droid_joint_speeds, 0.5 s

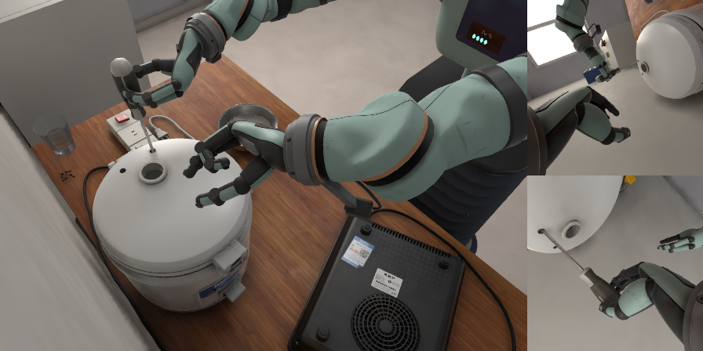R joints 55 50 -23 99 37 -55 -35, 690 -272 394, 88 -47 -11, 46 88 -8, 23, tips 14 21 104, 20 57 105, 5 56 105. L joints 127 24 -138 47 37 37 18, 723 -48 427, 85 -25 -47, 28 96 0, 15, tips 13 -20 104, 13 -59 105, 5 -37 62. Torso joints 243. Camera 834 185 778, -39 -45 -80, -76 65 1

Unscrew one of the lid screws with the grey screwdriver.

[0.57, -0.93, -0.05, -1.00, -1.13, -1.42, 1.03, 0.89, -0.003, -0.001, 0.000, 0.000, 0.000, 0.000, 0.000, 0.000, 0.000, 0.01, 0.00, 0.00, 0.01, 0.00, -0.01, 0.00, 0.81, 0.000, 0.000, 0.000, 0.000, 0.000, 0.000, 0.000, 0.000, 0.000, 0.000]
